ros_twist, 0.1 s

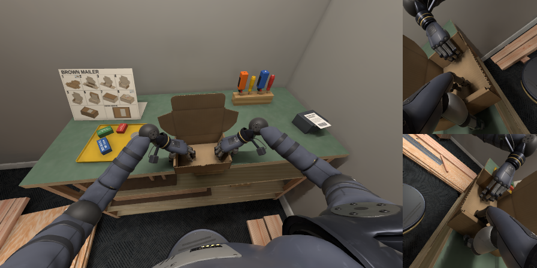R 440 -222 897, 1 0 -100, 13 99 0, 22, tips 16 39 122, 21 75 125, 4 76 125, -12 88 122, -28 78 109. L 475 1 898, 1 4 -100, 9 100 4, 89, tips 15 1 125, 20 -98 126, 4 -106 123, -13 -98 122, -28 -99 105. Base. Head -13 49. Camera 123 -19 1475, 64 -15 -75, -23 -97 0

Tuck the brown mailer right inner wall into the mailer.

right_twist: {linear: {x: 0.000, y: 0.000, z: 0.000}, angular: {x: 0.00, y: 0.00, z: 0.00}}
right_gripper: {position: 0.000}
right_thumb: {thumb_x: 0.000, thumb_y: 0.014, thumb_z: -0.012}
right_index: {index_x: 0.000, index_y: 0.000, index_z: 0.000}
right_middle: {middle_x: 0.009, middle_y: -0.015, middle_z: 0.001}
right_ring: {ring_x: 0.000, ring_y: -0.020, ring_z: 0.000}
right_little: {little_x: 0.000, little_y: 0.000, little_z: 0.000}
left_twist: {linear: {x: 0.000, y: 0.000, z: 0.000}, angular: {x: 0.00, y: 0.00, z: 0.00}}
left_gripper: {position: 0.074}
left_thumb: {thumb_x: 0.000, thumb_y: 0.000, thumb_z: 0.000}
left_index: {index_x: 0.000, index_y: 0.000, index_z: 0.000}
left_middle: {middle_x: 0.000, middle_y: 0.000, middle_z: 0.000}
left_ring: {ring_x: 0.000, ring_y: 0.000, ring_z: 0.000}
left_little: {little_x: 0.000, little_y: 0.000, little_z: 0.000}
cmd_vel: {linear: {x: 0.000, y: 0.000}, angular: {z: 0.00}}
head: {pan: 0.00, tilt: 0.00}
